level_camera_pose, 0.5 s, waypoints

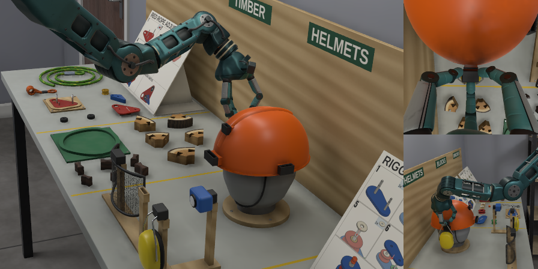R 123 595 1530, 15 95 -28, -98 17 6, 26, tips 0 -26 152, 21 12 152, -12 7 149. Base. Camera 806, 2 39 92, 100 -5 0
R531649633515595472402517506026t500500500i500500500m500500500 B500500500

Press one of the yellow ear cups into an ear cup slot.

R531650632515595473402517506011t501534480i466470468m511487492
